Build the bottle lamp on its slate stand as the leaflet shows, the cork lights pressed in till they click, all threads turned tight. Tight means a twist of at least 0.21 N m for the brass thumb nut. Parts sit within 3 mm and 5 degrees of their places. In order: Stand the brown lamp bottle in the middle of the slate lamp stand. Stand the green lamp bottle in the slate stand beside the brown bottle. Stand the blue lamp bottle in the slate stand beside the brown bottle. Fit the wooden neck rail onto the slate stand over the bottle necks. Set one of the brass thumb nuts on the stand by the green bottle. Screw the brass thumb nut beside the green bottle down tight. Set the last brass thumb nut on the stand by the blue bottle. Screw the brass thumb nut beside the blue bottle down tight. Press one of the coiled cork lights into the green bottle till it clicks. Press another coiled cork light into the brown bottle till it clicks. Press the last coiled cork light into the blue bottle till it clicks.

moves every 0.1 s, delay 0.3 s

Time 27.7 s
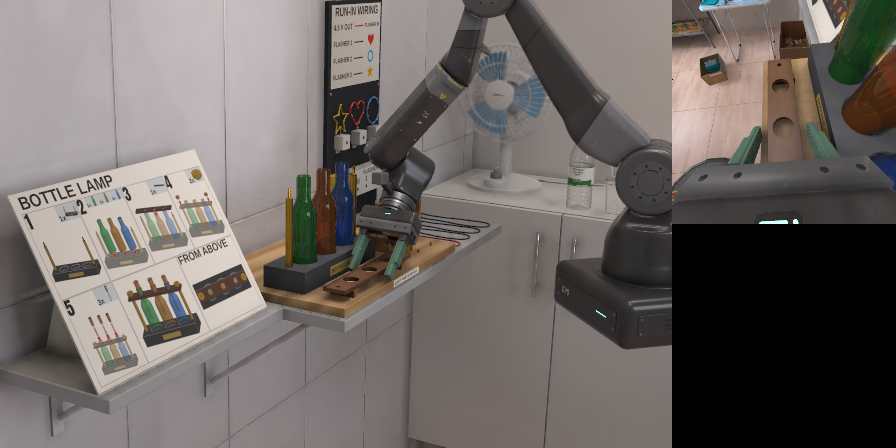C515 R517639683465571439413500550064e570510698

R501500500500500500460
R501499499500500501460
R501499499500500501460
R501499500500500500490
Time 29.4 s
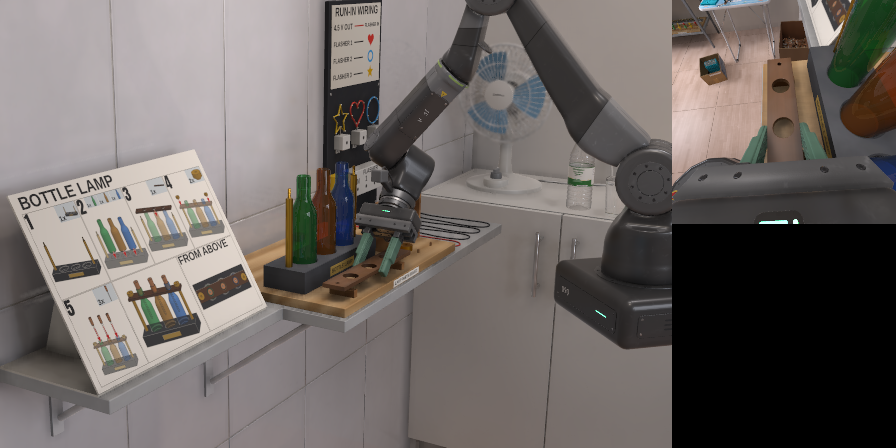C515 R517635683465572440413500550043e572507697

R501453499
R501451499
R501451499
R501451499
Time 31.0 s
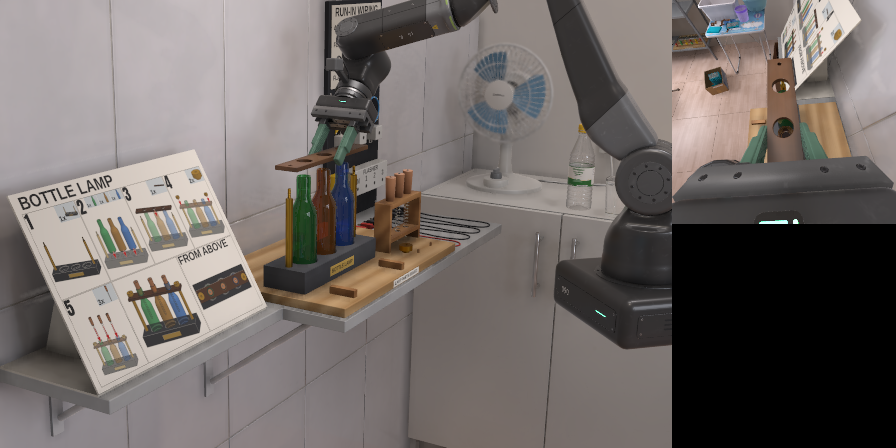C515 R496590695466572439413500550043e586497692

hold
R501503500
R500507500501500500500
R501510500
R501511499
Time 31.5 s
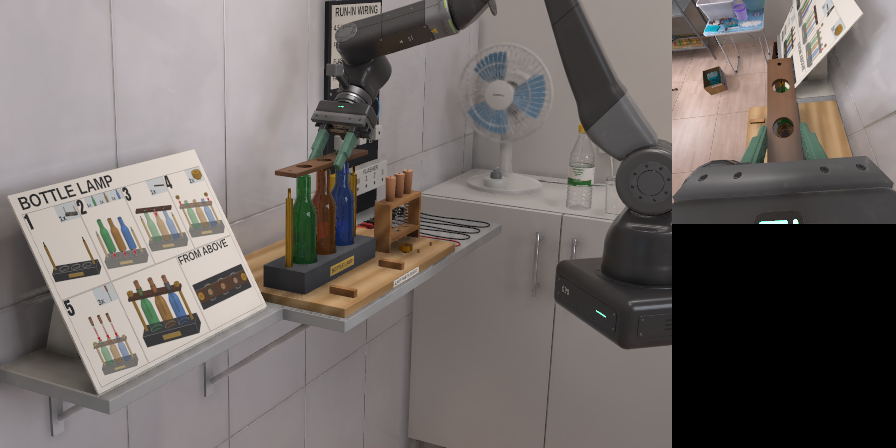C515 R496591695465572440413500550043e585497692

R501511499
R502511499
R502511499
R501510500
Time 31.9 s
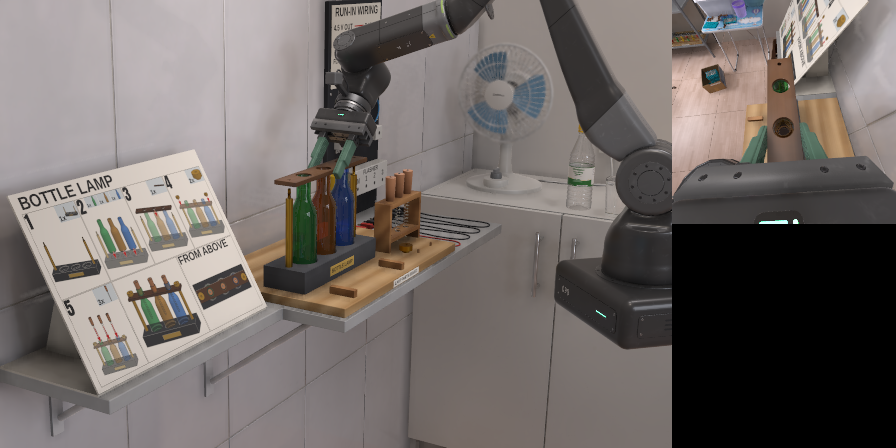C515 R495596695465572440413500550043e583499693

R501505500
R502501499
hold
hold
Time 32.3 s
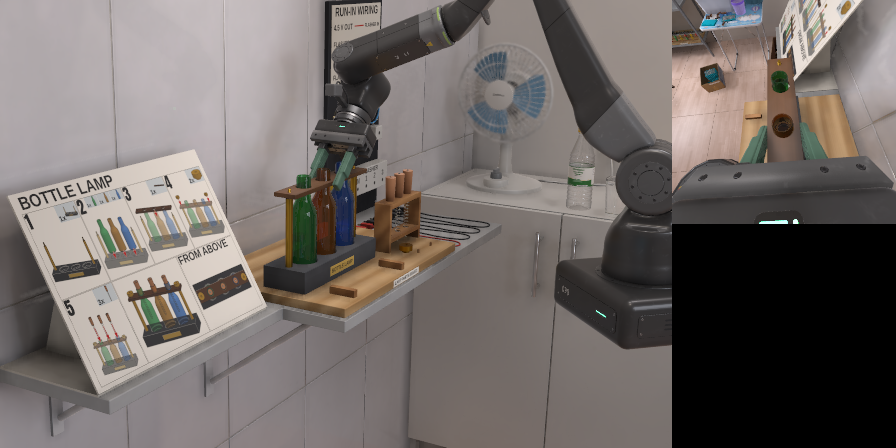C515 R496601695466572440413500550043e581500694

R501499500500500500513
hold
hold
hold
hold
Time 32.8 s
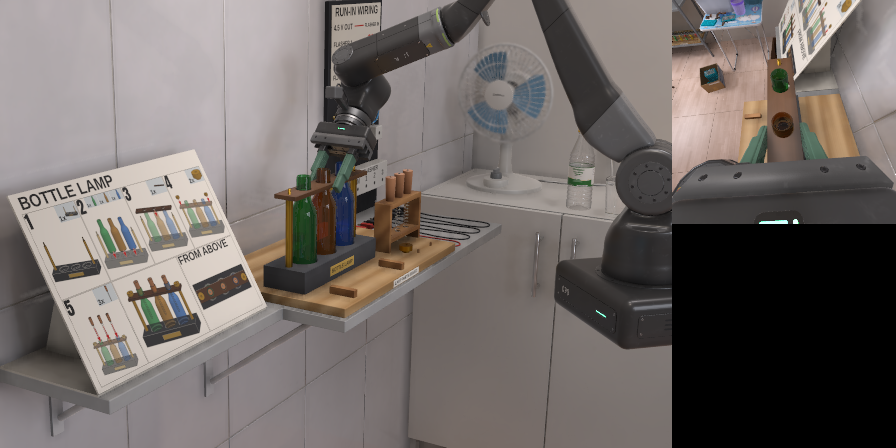C515 R496601695465572440413500550043e581500694

hold
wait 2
R501488499
R501477499500500500477
R502466499
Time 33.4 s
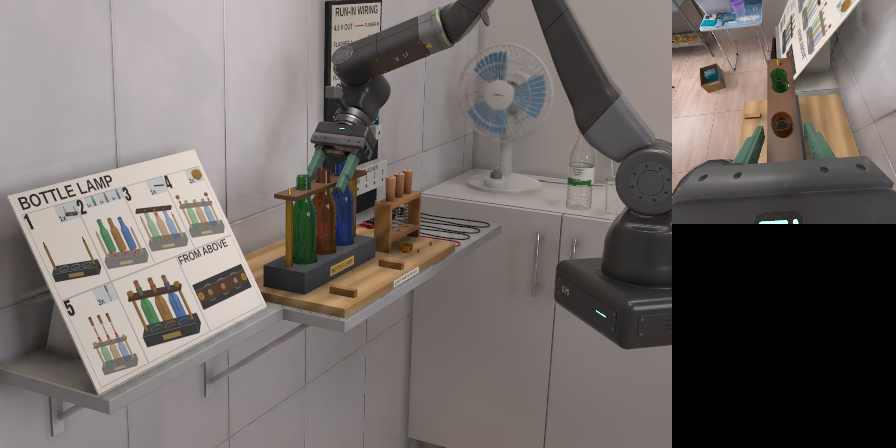C515 R496601695465572440413500550056e581500694

R504463501500503501500
R514472510500512502500
R525486520499522503500
R531494525498528504500
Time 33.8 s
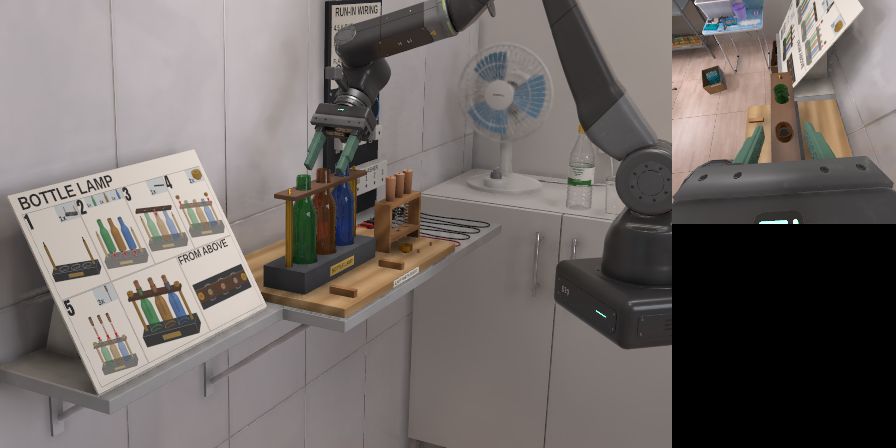C515 R496588695464572441414499552039e587496692

R532498527498529504500
R533499528499529504500
R534499528499529504500
R534499528499529503500
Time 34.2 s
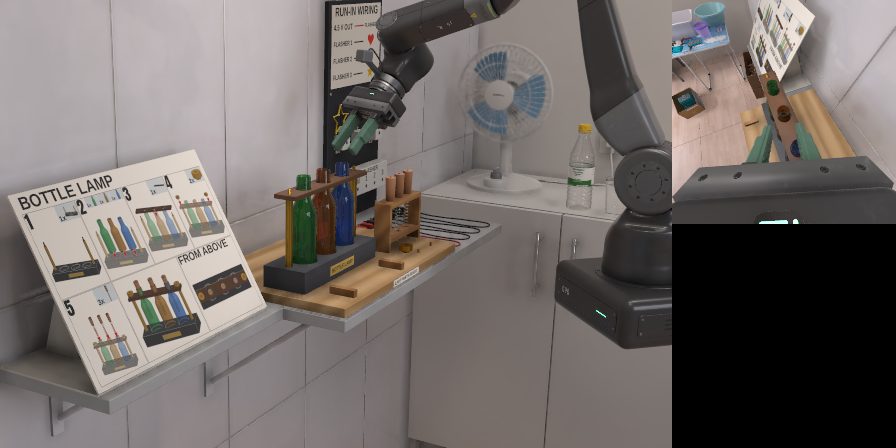C515 R508585706440568458441497580033e606487689

R534500528499529503500
R531504526499529504500
R528509524499528504500
R524519521499523502500
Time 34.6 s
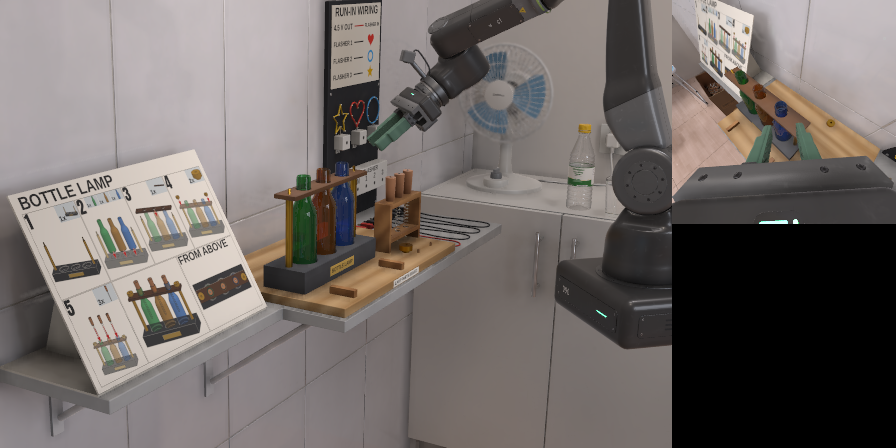C515 R523585719424563488482497598033e622482683

R521530517499518502500
R513541511499512501500
R506546505499507501500
R502549502500505501500
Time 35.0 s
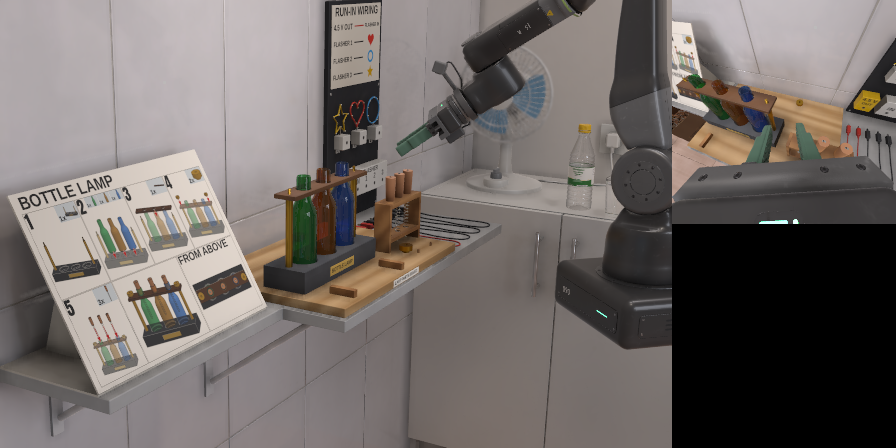C515 R534593728421560515518499598033e624482683

R500550502500505501500
R500547501500504501500
R500542501500503501500
R500532500501502501500
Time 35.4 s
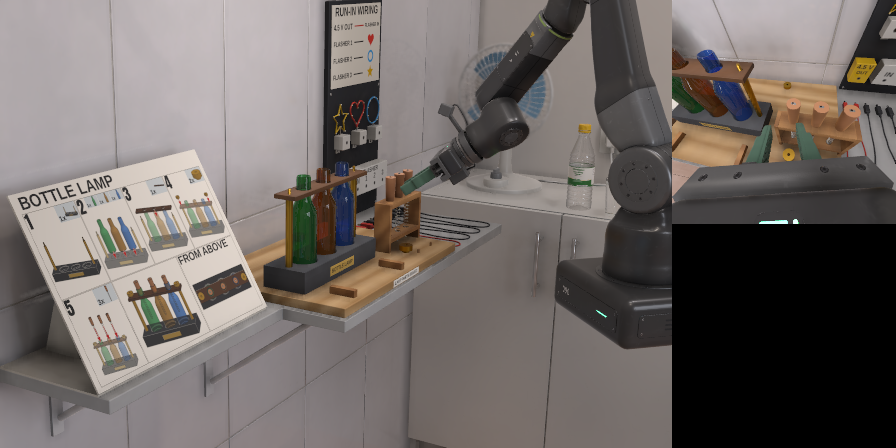C515 R536615730423560522528500596033e608490704

R500523499501501501500
R501513499
hold
hold
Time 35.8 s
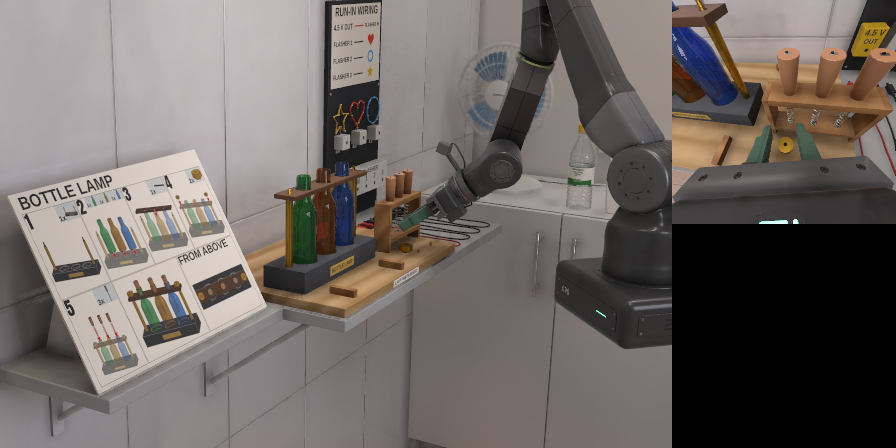C515 R536630731423559526531499595033e595503720

R500499498
hold
R500502499
R500510499
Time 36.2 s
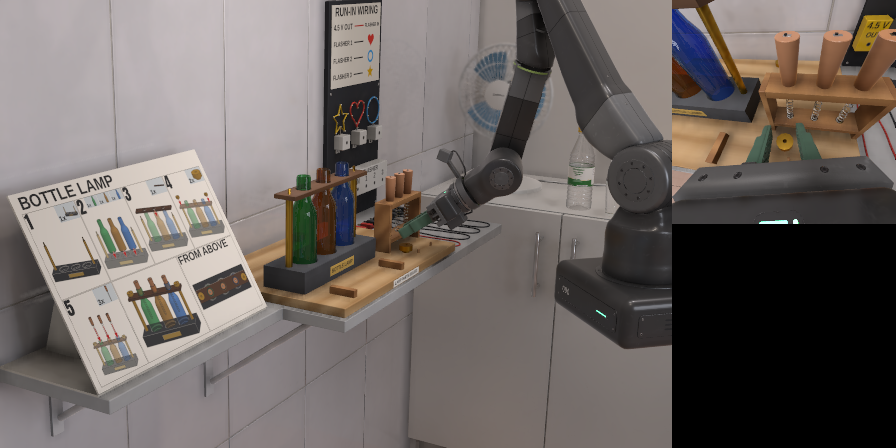C515 R536631730423559526531499595033e594504722

R500516498499500500500
R500518499
R500514499
R500507499
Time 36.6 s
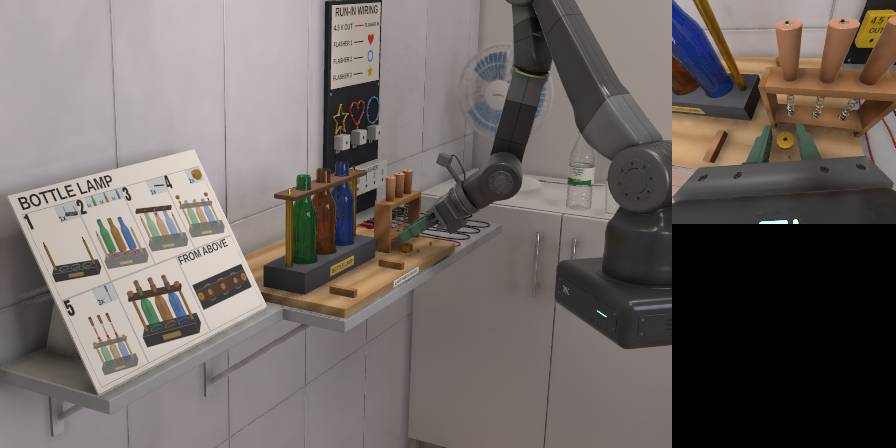C515 R536635730423559525531500595033e590508725

hold
R501500499
R501500499500500500467
hold
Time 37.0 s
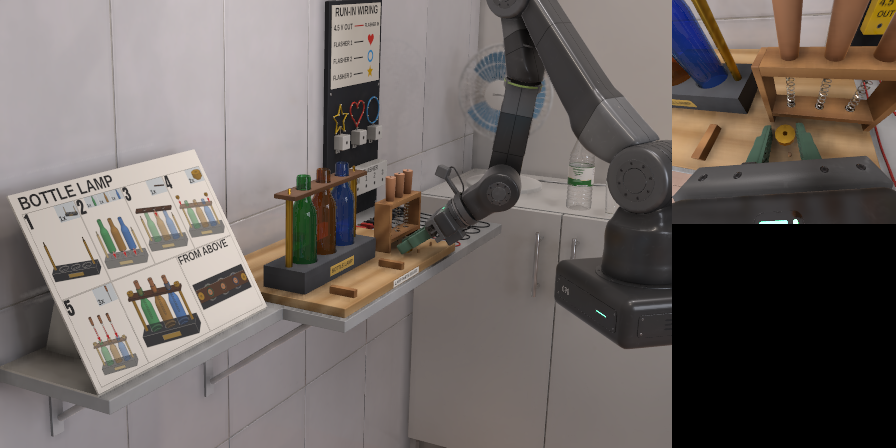C515 R536639730423559525531500595033e588512728

hold
hold
hold
hold
R500489499
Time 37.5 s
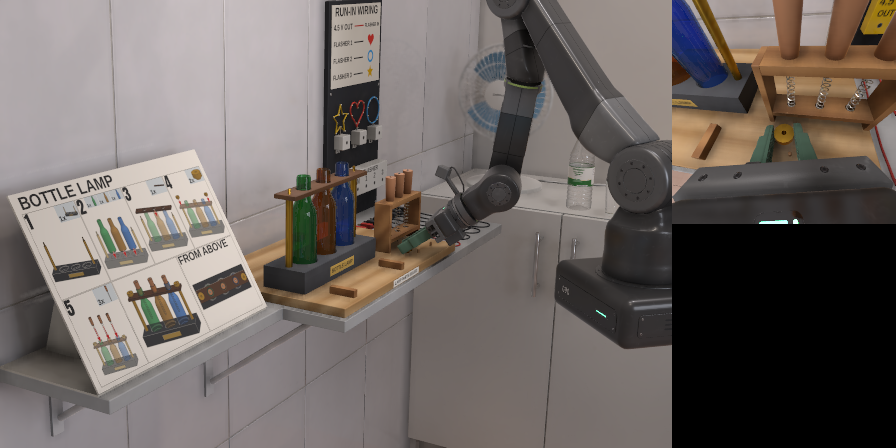C515 R536639730423559525531500595026e587512728

R499479497
R495473487499496501500
R489473475498492502500
R483479462497488503500
R479485453495485503500
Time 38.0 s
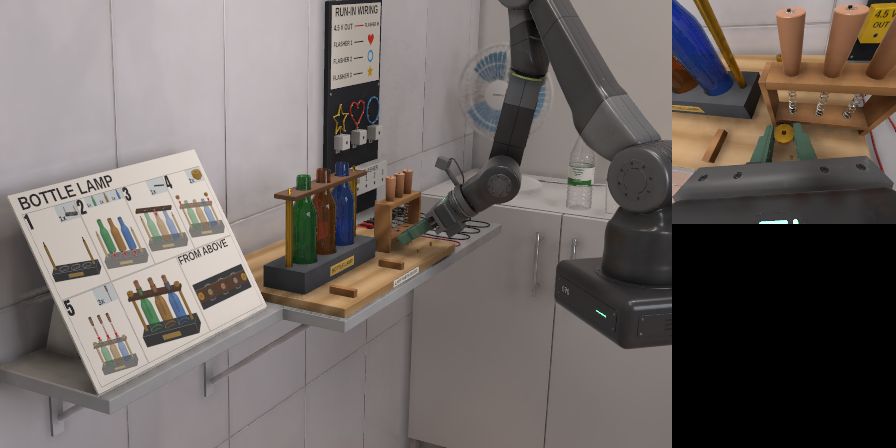C515 R535632728422559523529501596026e592505721

R478488450495484502500
R479488449495483501500
R480486448496483502500
R481485448496482503500
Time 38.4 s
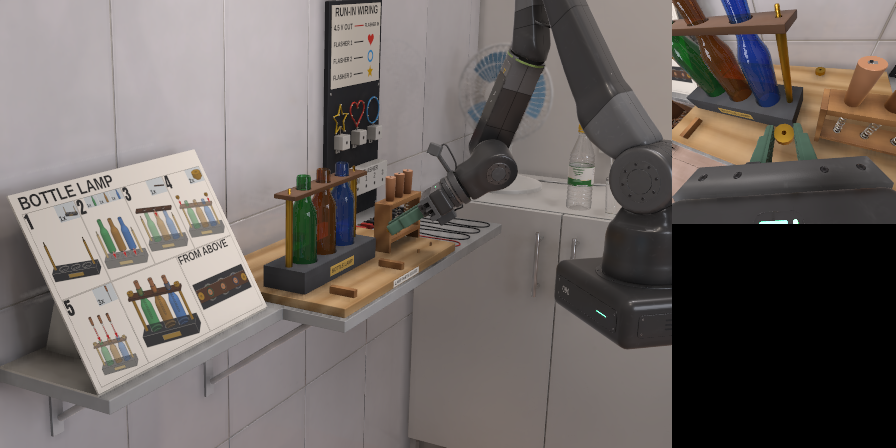C515 R526624709417556503509508599026e591499708

R481484449496481502500
R481483450497481501500
R480481451497480503500
R479479452497478504500
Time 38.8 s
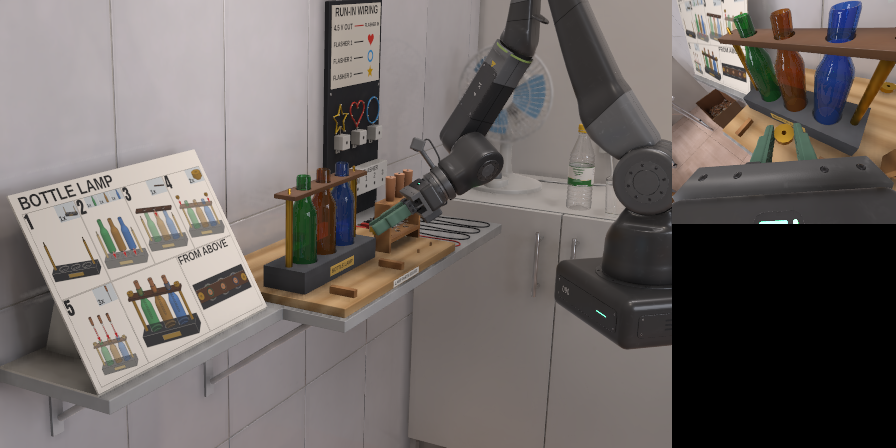C515 R517618686419553477481514597026e589496696

R477477456498477505500
R475475461499477505500
R473473467500476505500
R471471473501474505500
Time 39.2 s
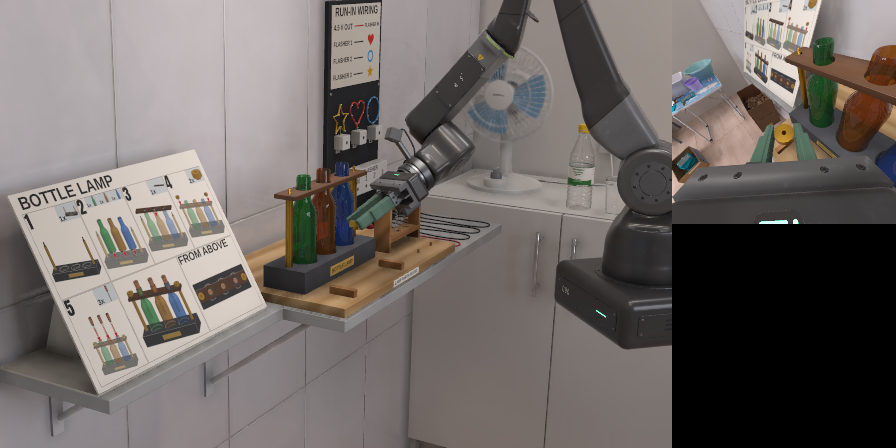C515 R506609666428548450450515585026e587495687

R471472484502473505500
R473474496504473505500
R475476509507474504500
R477479519509475503500
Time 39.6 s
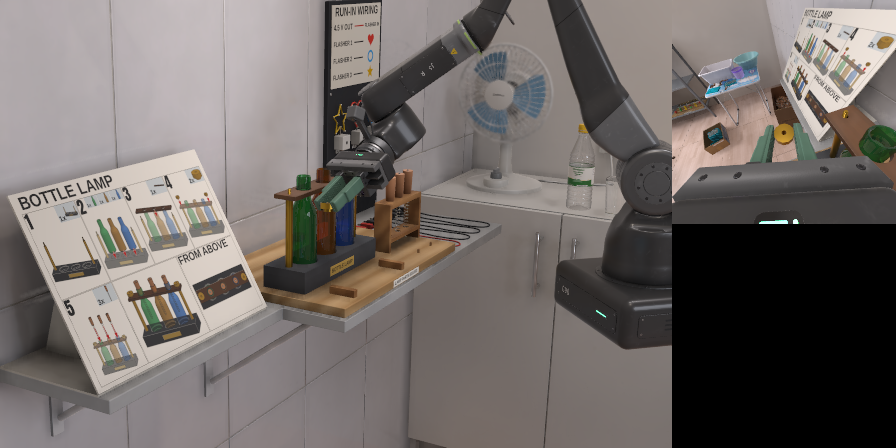C515 R493597654450545426420509559026e582498683

R482486526510478501500
R487495527510483499500
R493505518506490499500
R497512507502497500500
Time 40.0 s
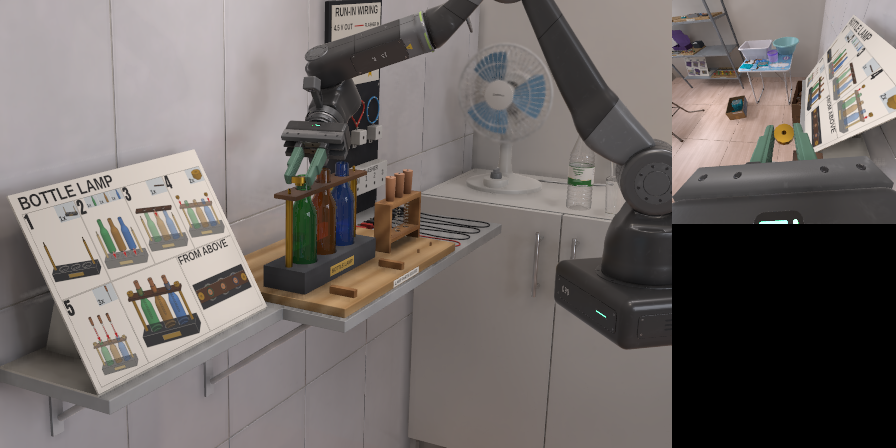C515 R483589662479554419403501526026e571506686

R500509501
R501502500
hold
hold
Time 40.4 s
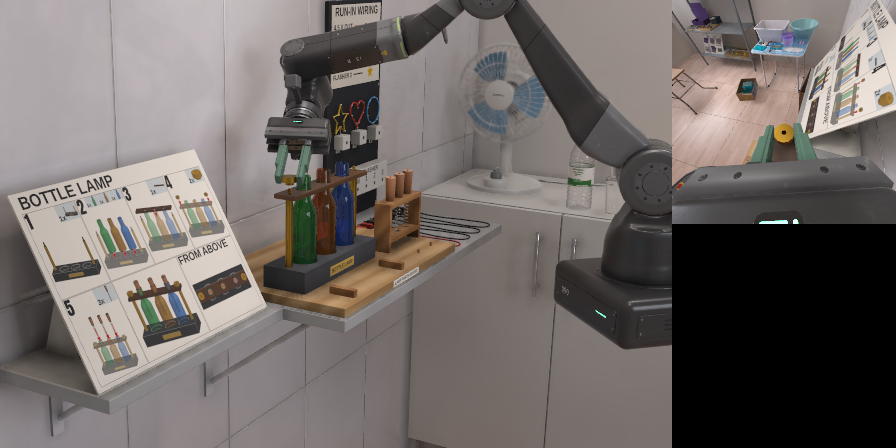C515 R481592667487559420401501517026e566510688

R501502499
R501504499500500501500
R501505500
R501505500
hold
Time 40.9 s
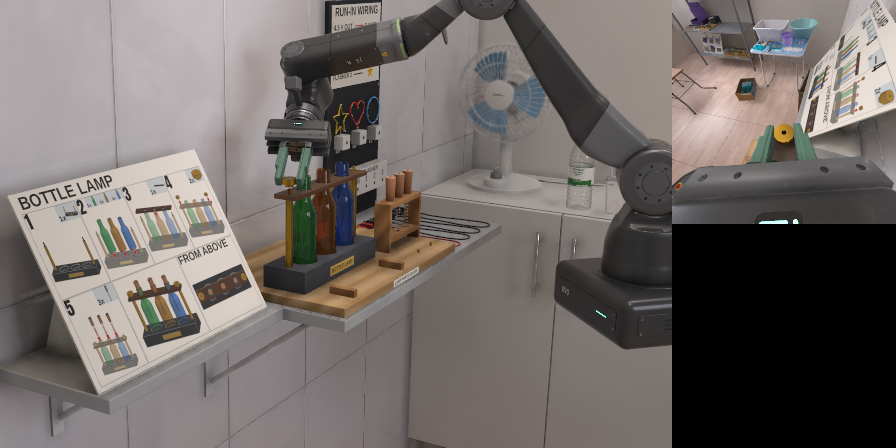C515 R481593667486559420401500517026e566511688

hold
R501500499
hold
R501500499500500500510
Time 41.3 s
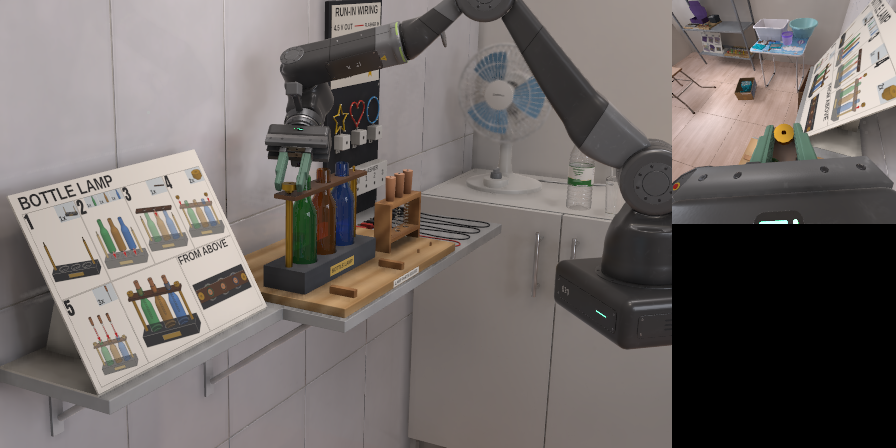C515 R481595668486559420401500517026e565511688

hold
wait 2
R502499499502500500500
R502499499511500498500
R502499500520500497500
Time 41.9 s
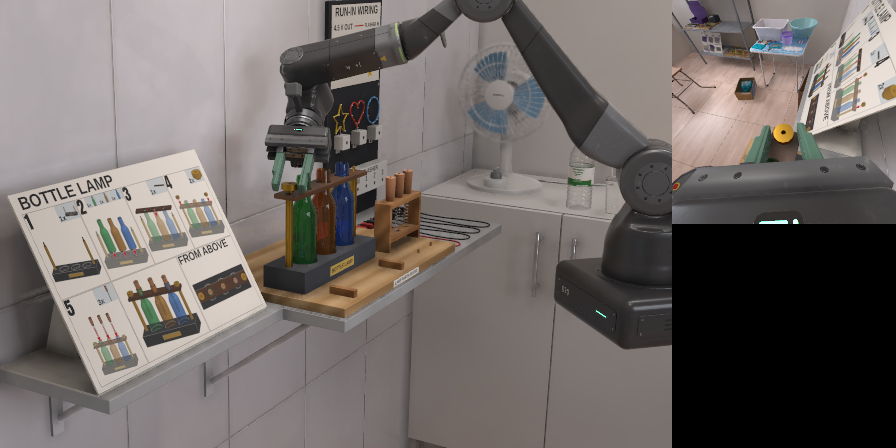C515 R480595667486559420401500517036e565512688

R501499500524500497500
R501499501524500496500
R501499501524500496500
R501500501525500496500
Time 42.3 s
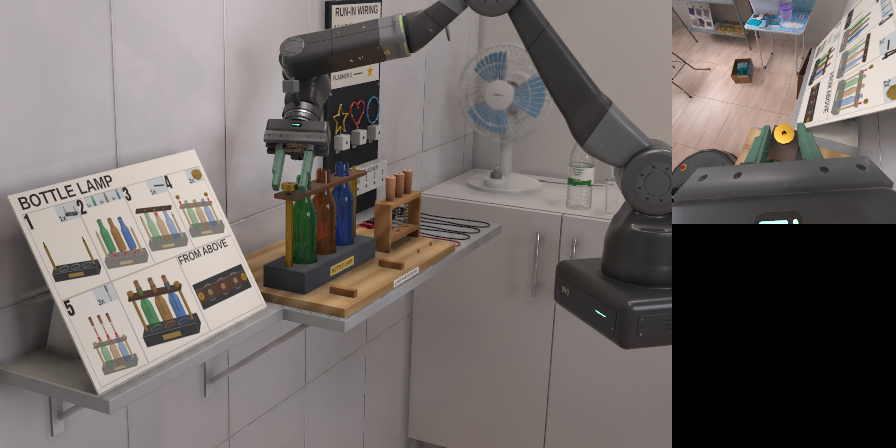C515 R481596668489577437401500517036e568508681

R502500501525500496500
R501500501525500496500
R501500501524500497500
R501501500523496497500
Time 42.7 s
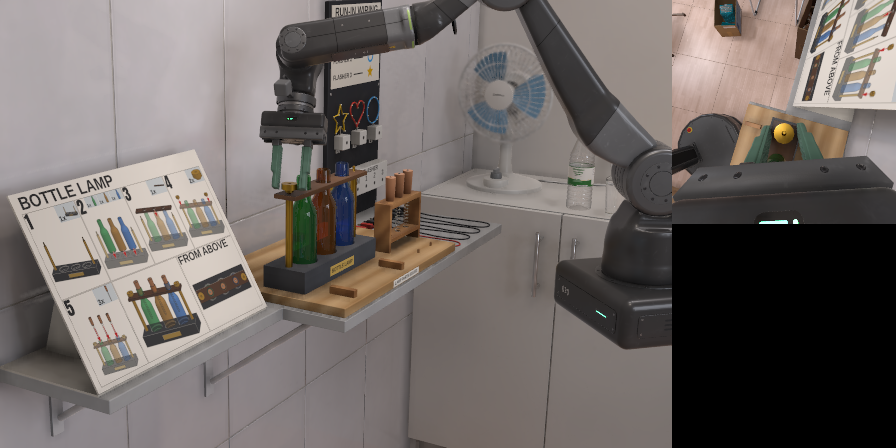C515 R481596668495595469401500517036e570506672

R502500500515476499500
R501500500505455501500
R502499501500447500500
R502499500500445500500
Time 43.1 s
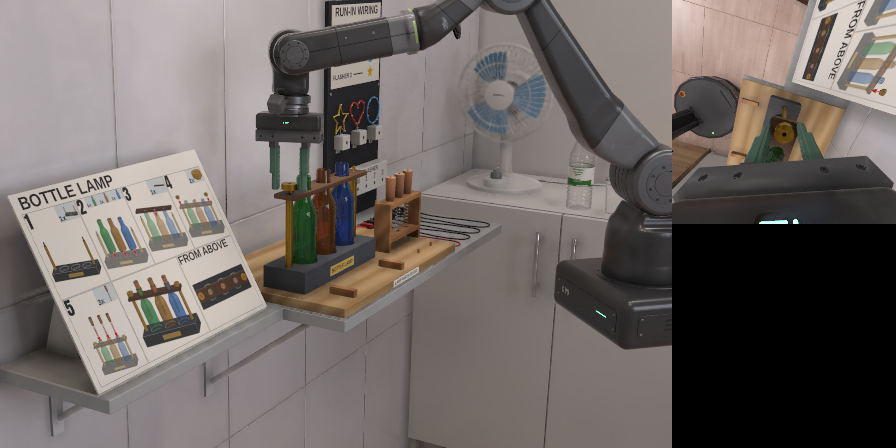C515 R481596669500600500400500501036e569507663

R501500500500444500500
R501499500500444500500
R501499500500445500500
R501499500500445500500
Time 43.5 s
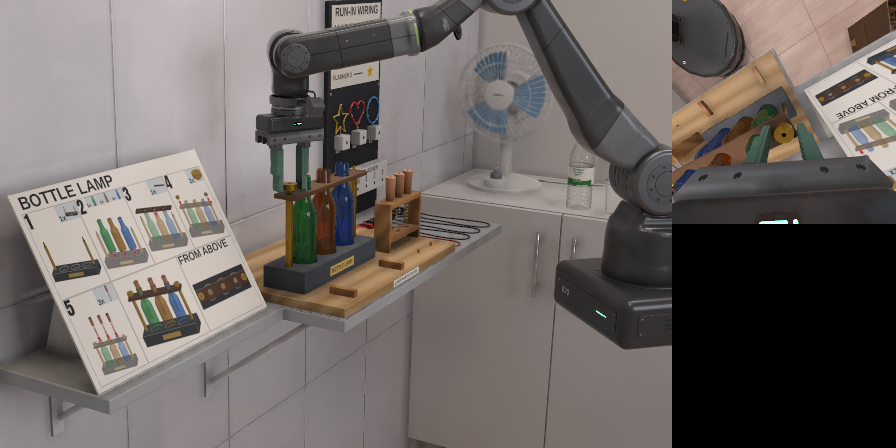C515 R481596669500600500433500426036e569507663

R502499500500445500500
R502499500500445500500
R501499500500444500500
R501500500500444500500
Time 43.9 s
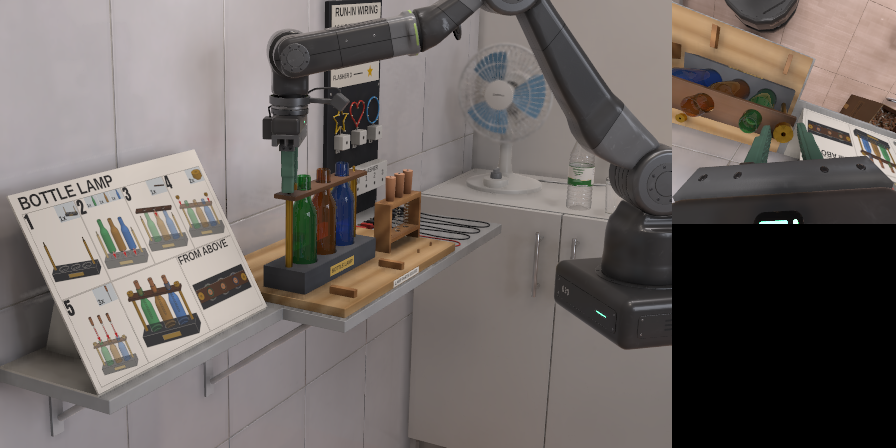C515 R481596669500600500512500401036e569507663

R501500500500445500500
R501499500500445501500
R501499500500444501500
R501499500500444500500
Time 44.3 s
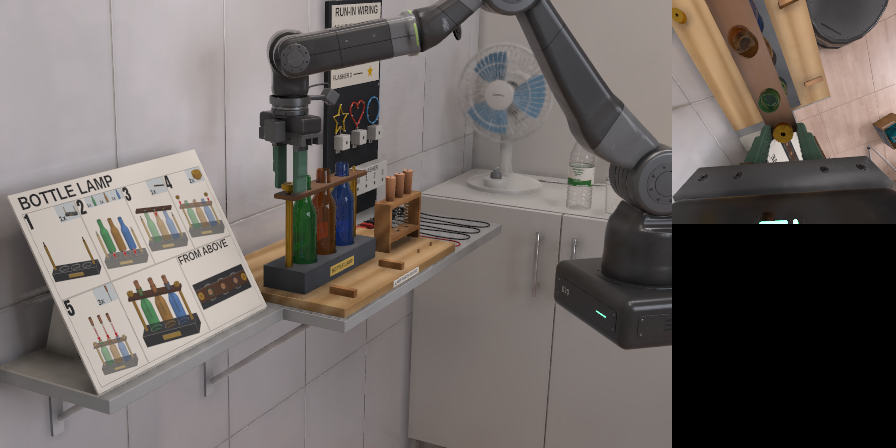C515 R481596669500600500583500444036e569507663

R501499500500445500500
R501499500500445500500
R501499500500445500500
R501499500500448500463
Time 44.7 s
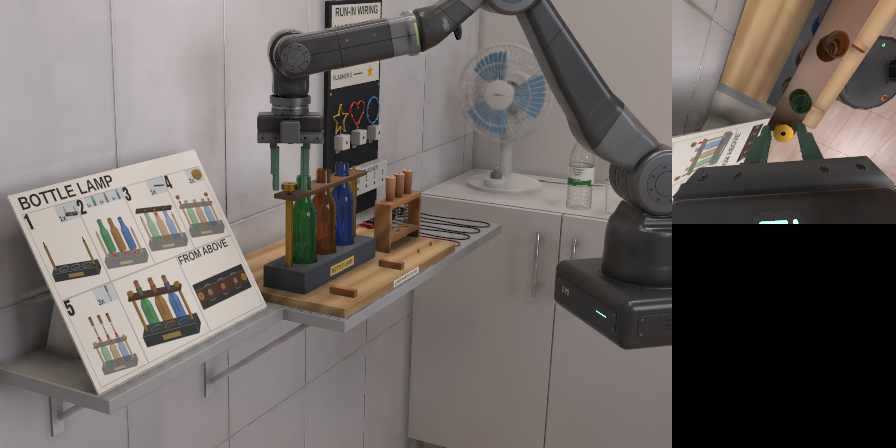C515 R481596669500600500597500526036e569507663

R501499500500468501500
R501499500500489501500
hold
hold
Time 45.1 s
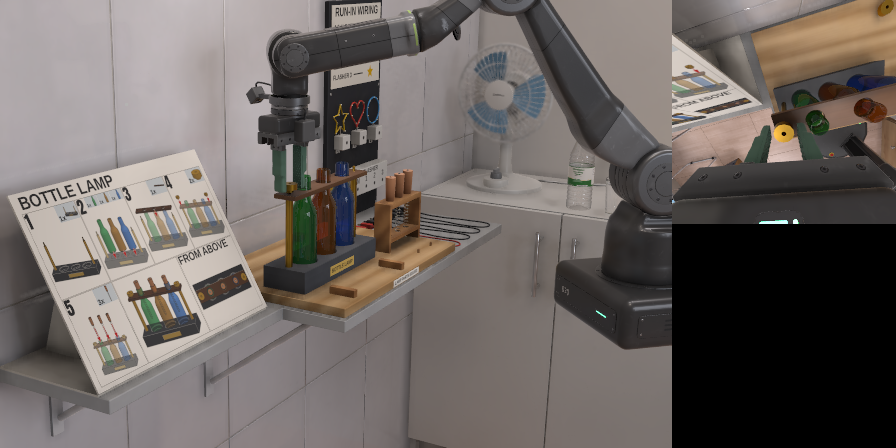C515 R481596669500600500557500582036e569507663

hold
R501499500500505500500
R501499500500525500500
R501499500500547500500
R501500500500556500500
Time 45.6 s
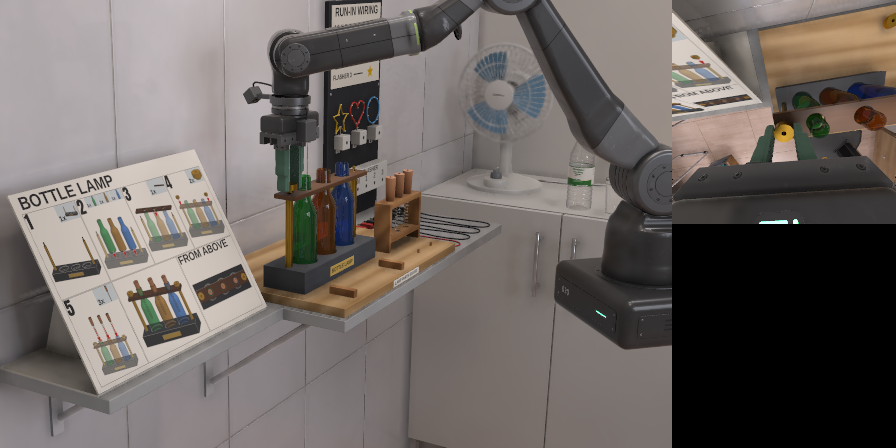C515 R481596669500600500557500582026e569507663

R501500500500557500500
R502500500500557500500
R502500500500558500500
R502500499500558500500
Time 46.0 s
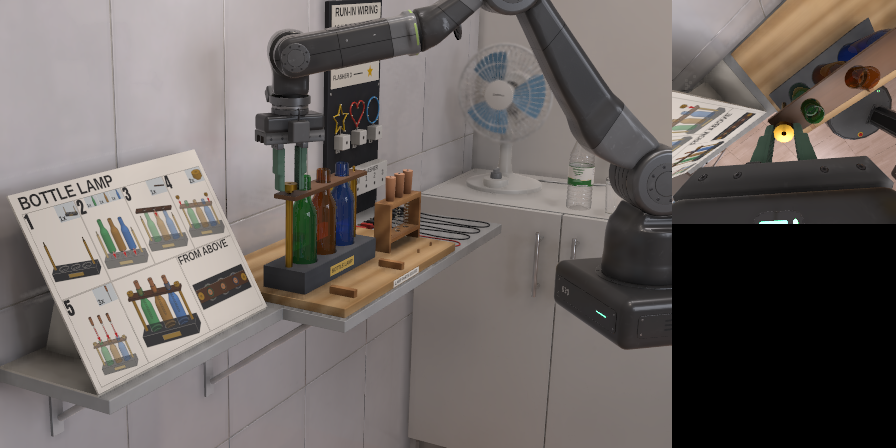C515 R481596669500600500596500526026e569507663

R502500499500558500500
R502500499500558500500
R502500499500558500500
R502500499500558500500
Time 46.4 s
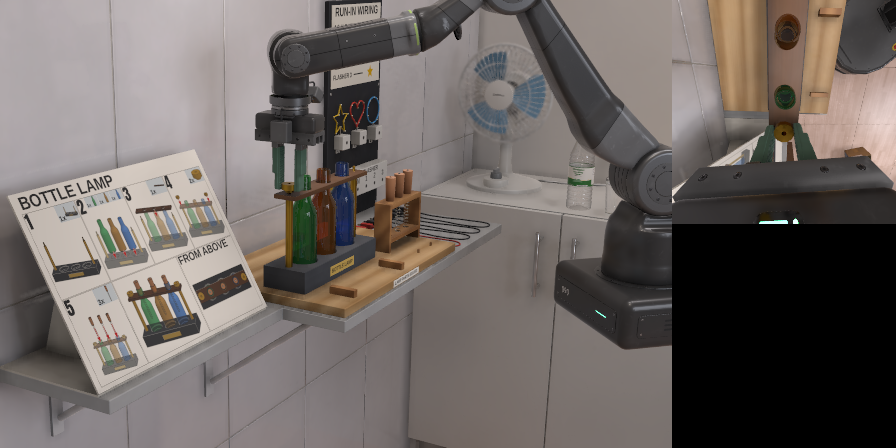C515 R481596669500600500581500442026e569507663

R502500499500557500500
R502500499500557500500
R502500499500558500500
R502500499500558500500
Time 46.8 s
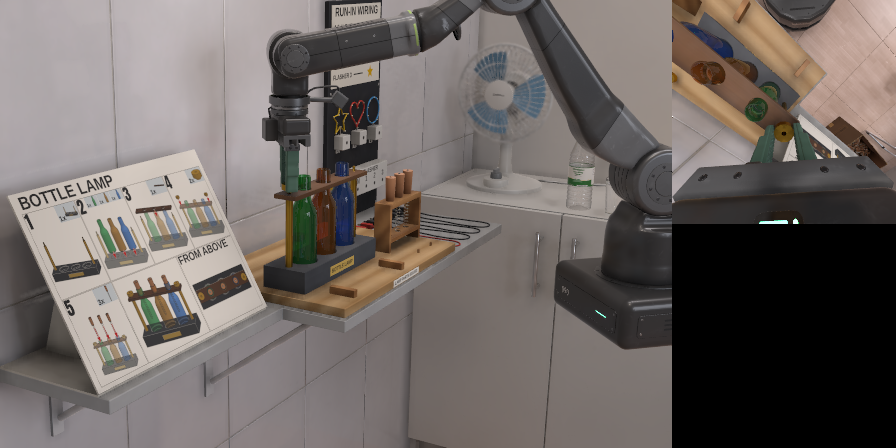C515 R481596669500600500506501400026e569507663

R502500498500558500500
R501500498500558500500
R501500498500557500500
R501500498500557501500
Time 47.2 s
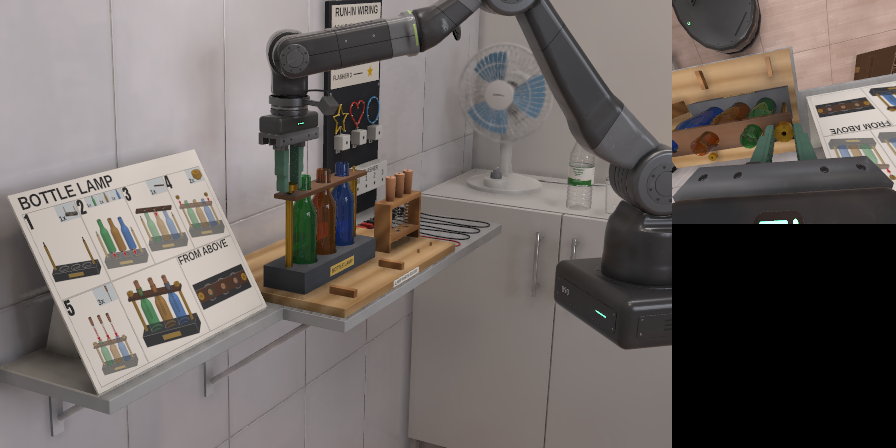C515 R481596669500600500426500433026e569507663

R501500498500558501500
R501500498500558500500
R501500499500558500500
R501500499500558501500
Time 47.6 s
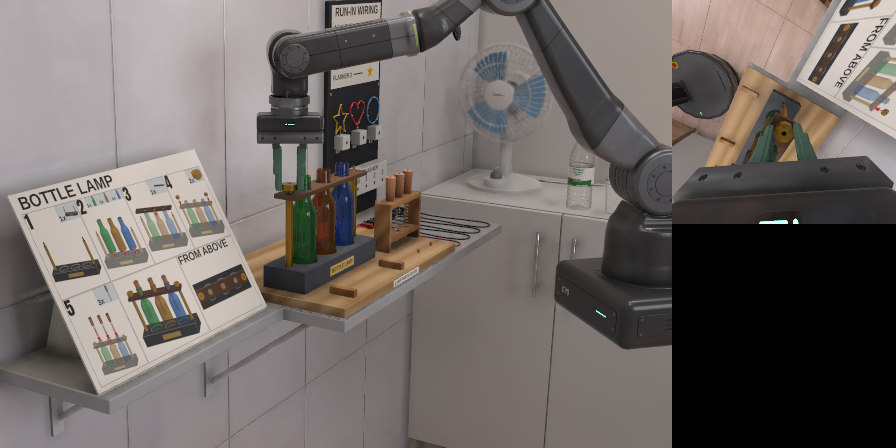C515 R481596669500600500401500515026e568507663

R501500499500554501500
R501500499500533500500
R500500499500511500500
hold
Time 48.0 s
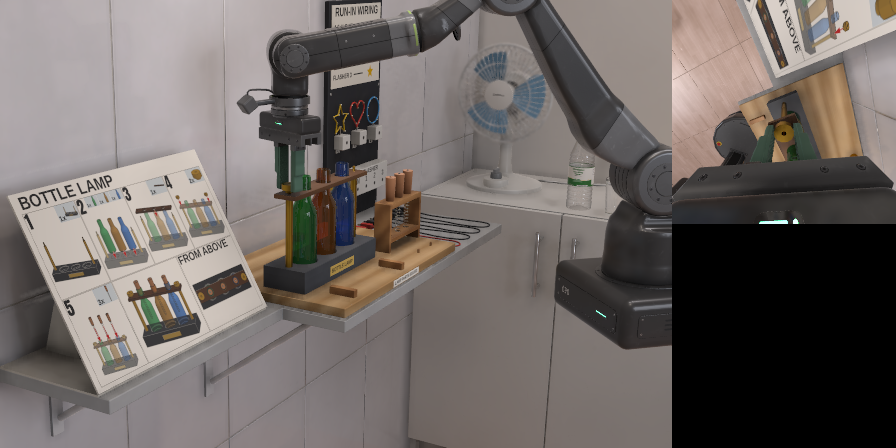C515 R481596669500600500449500586026e569507663

hold
R500500499500499501510
R500500499500499501509
hold
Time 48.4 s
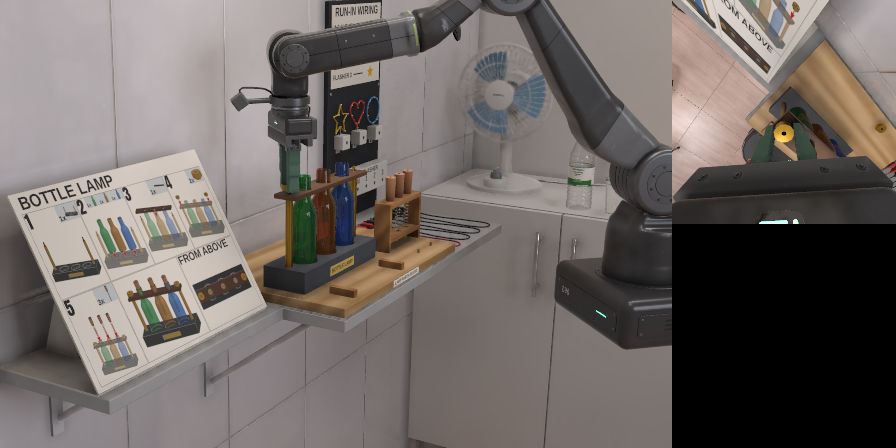C515 R481596669500600500467500594026e568508663

hold
hold
hold
R502498500500496500500
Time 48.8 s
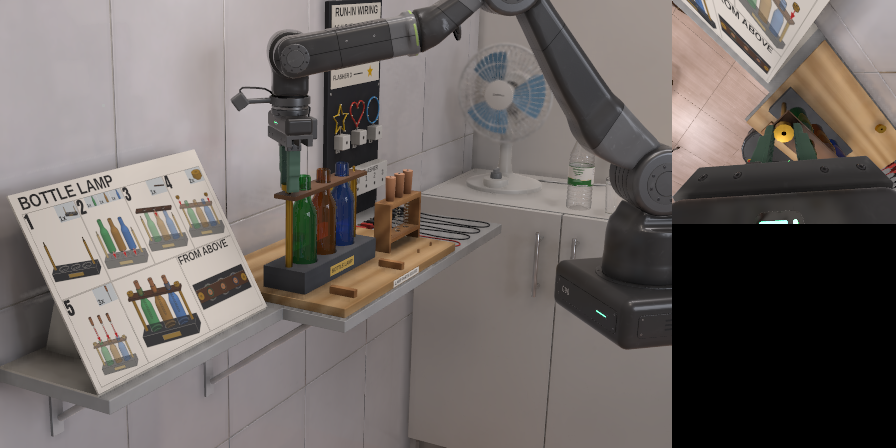C515 R481596669500600500466500594035e568508663

R502498500500475500500
R501499500500453500500
R501499499500444500500
R501500499500443500500
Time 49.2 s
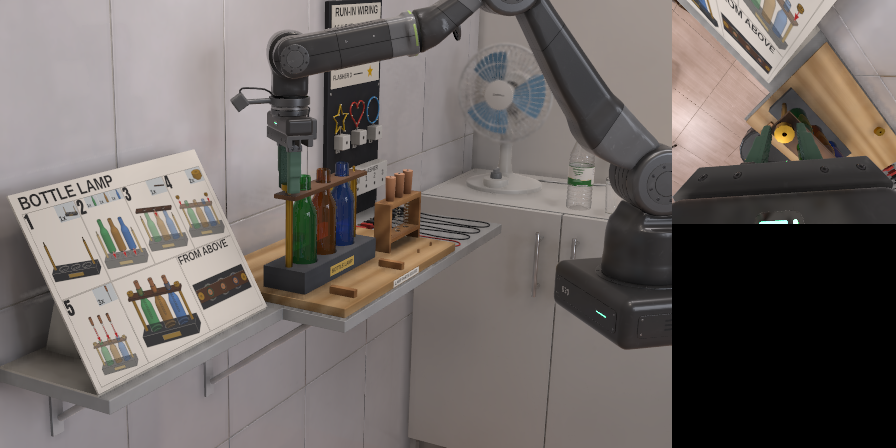C515 R481596669500600500451500587035e569507663

R501499500500443500500
R502499500500442500500
R502499500500442500500
R501499500500442500500
